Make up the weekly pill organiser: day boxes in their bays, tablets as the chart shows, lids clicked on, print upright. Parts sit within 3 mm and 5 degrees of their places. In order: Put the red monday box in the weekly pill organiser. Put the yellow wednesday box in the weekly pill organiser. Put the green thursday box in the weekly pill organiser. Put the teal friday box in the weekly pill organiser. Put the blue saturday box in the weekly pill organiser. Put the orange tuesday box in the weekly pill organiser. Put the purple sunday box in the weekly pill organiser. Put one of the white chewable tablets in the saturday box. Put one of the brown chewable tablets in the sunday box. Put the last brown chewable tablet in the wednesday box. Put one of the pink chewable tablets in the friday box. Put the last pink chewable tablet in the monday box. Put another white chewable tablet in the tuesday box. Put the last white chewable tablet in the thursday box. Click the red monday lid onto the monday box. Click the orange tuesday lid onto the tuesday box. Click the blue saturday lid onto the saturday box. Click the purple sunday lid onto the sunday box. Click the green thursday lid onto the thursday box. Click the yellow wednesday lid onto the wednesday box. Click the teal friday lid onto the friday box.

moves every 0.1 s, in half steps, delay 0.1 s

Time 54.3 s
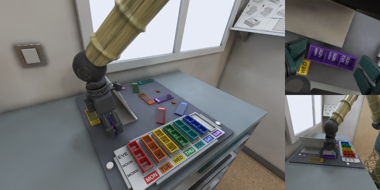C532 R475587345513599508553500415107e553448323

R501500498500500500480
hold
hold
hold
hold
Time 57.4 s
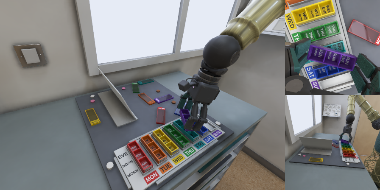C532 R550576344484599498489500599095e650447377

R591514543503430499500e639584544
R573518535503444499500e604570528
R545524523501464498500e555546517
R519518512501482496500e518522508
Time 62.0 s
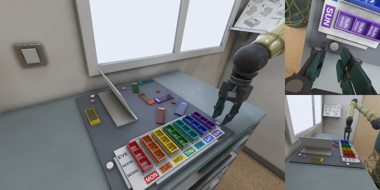C532 R586584354500600500447500585030e684462381

R500502500
R498510499
R497518497
R499520497
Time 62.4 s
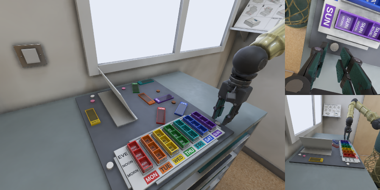C532 R586586354500600500447500585030e682462382

R501516498
R501510498
hold
hold
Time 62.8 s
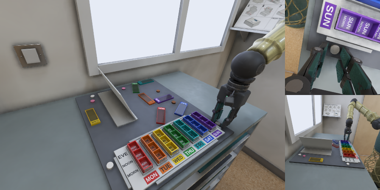C532 R586588353500600500447500585030e681462382

hold
R500498500500500500485
hold
hold
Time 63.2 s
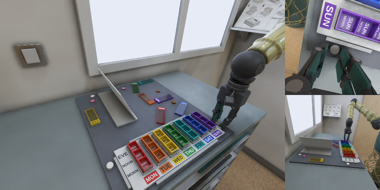C532 R586588354500600500447500585019e681462382

hold
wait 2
R497478497500504500500e510496495
R491458495500512500500e512484487
R476456488500538500500e484466483
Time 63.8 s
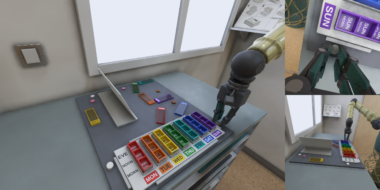C532 R586585353500600500449500586019e683461381

R459462483500562500500e452450481
R452474481500572500500e433444479
R450482480500576500500e426446481
R452488481499576502500e427454479
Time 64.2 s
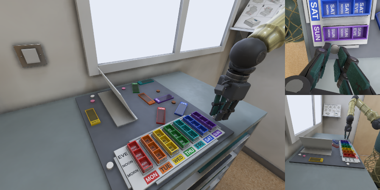C532 R577578350500600500493500600019e669449377

R454492479499576502500e426454477
R452496479499574502500e425456472
R452498481499576502500e420456469
R452502481498576499500e418460466
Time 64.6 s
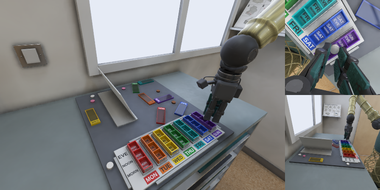C532 R567576346500600501548499588019e651439371

R455506482497572501500e419464464
R465514485499554502500e433476473
R480518490499534502500e451488483
R491514495500516500500e473496492
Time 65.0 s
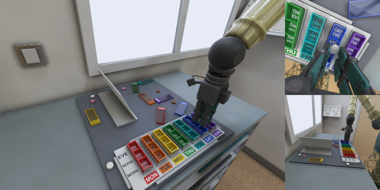C532 R558579342500600500582500557019e636433365

Re492500498
hold
hold
hold
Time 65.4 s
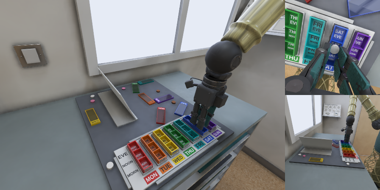C532 R558580342500600500585500553019e635433364

hold
R502508501500500500509
R503514499
R501510498
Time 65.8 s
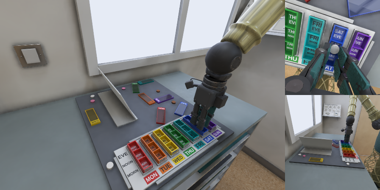C532 R558581342500600500585500553019e635433364

hold
hold
hold
R500500500
hold
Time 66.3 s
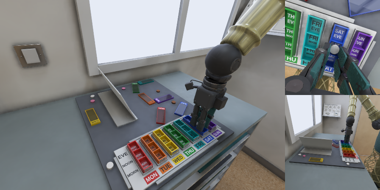C532 R558582342500600500585500553019e633433364

hold
R500500500500500500511
hold
hold
hold
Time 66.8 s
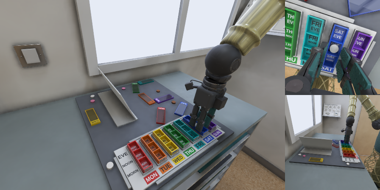C532 R558582342500600500585500553031e633433364

hold
hold
R496486505500506500494
R493474517500514500500
R484476545500532500500e518498502
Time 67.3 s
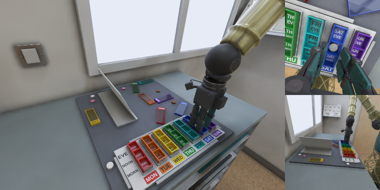C532 R558580343500600500586500551025e636433364

R474486571500550500500e505502504
R469494587500560500500e491502501
R466498588502564501500e481502500
R467502586502564501500
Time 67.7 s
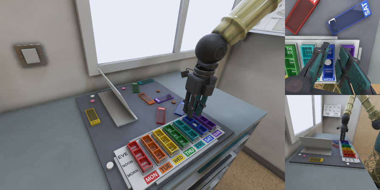C532 R552577359500600500599500514025e635433365

R469506587500562500500
R469514587500560500500
R471520581502556501500e458512506
R478524556502540501500e464516508
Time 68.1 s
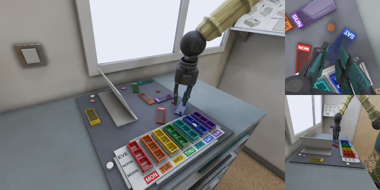C532 R546580378501600499595499468025e627436366

R488524532502524501500e471512506
R494516513502512501500
hold
hold
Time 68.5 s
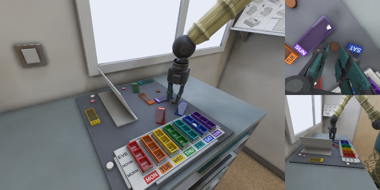C532 R543584385500600500588499453025e623438367

hold
hold
hold
R501508498
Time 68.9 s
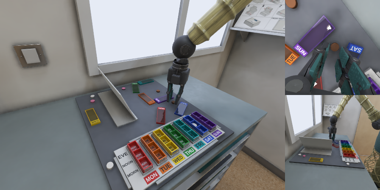C532 R543584385500600500588500453025e623438367

R501518496
R501522498
R500518500
hold
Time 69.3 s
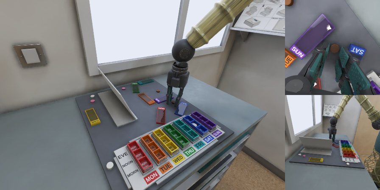C532 R543588384500600500588500453025e620439368

R501502498
hold
hold
R500500500500500500491
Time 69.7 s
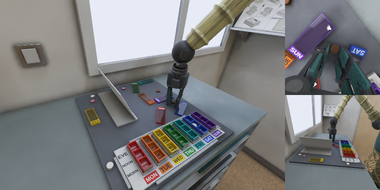C532 R543588384500600500588500453025e620439368

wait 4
R501498498500500500496
hold
hold
hold
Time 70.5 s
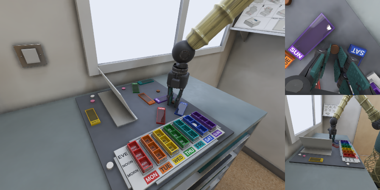C532 R544588384500600500588500453019e620439368

R501484498500498500500
R504466493500492500500e530488497
R519454472500472500500e554482496
R536456453500452500500e568482496
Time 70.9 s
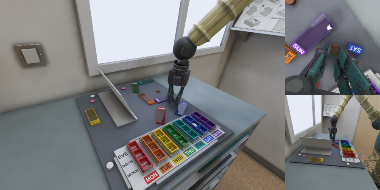C532 R545582382500600500593500462019e626437367

R543466442500442500500e570486497
R544478438501436498500e566494502
R545488437501434498500e561502506
R545494437498436499500e556506509
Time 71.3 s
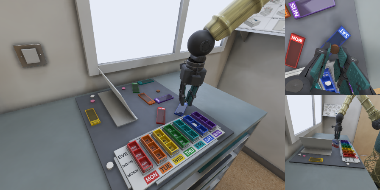C532 R555577369500600501600500508019e640435366

R547500437498436499500e549508511
R543506442501440498500e540510513
R530514457501458498500
R517520474498476499500
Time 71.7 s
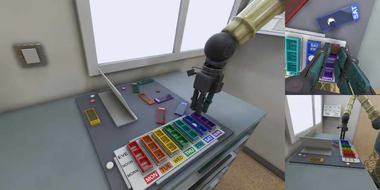C532 R564578357500600501588500548019e648436368

R505514489498488499500
hold
hold
hold
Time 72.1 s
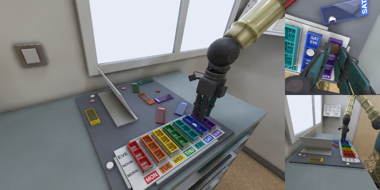C532 R565580355500600500585500553019e648437369

R499508497500502500509
R501516498
R500512500500500500500
hold
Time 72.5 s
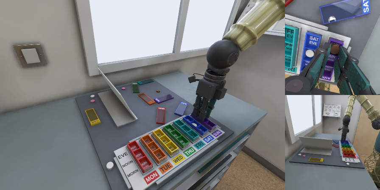C532 R564582355500600500585500552019e646437369

hold
hold
hold
R501500498500500500511
hold
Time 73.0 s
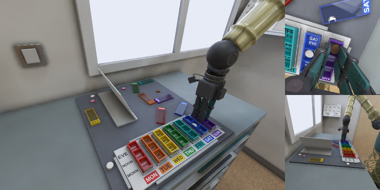C532 R564582355500600500585500552020e646438370

hold
hold
hold
hold
R493486508
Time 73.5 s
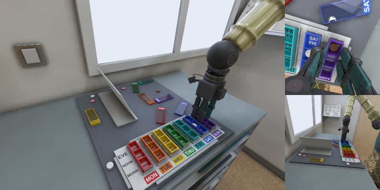C532 R565582355500600500585500552030e646437370

R485476522
R471478547e510514514
R455486570e497526524
R447494584e485530527
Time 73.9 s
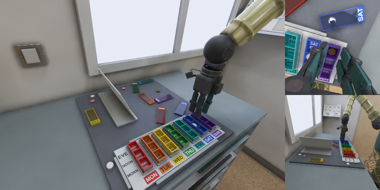C532 R560578363500600500585500552031e648440372

R445496588e479530527
R446498586e475530526
R447500584e469530524
R447502584e466532523
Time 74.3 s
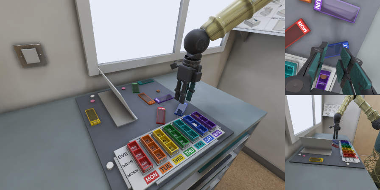C532 R548577382500600499585500552031e642448378

R444502585e464532522
R444506585e459534523
R446508586e458536520
R447512584e456538520
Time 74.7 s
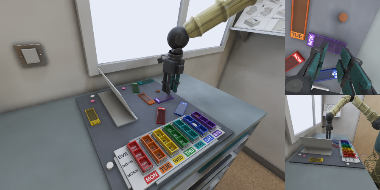C532 R537578401501600499585500552031e634456383

R450518579e454540519
R461522557e462532515
R476522537e474524511
R489514515
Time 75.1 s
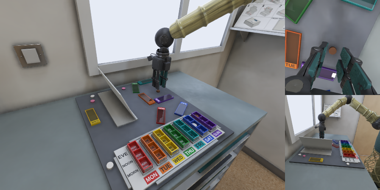C532 R528583416501600499585500552031e625463387

hold
hold
hold
hold
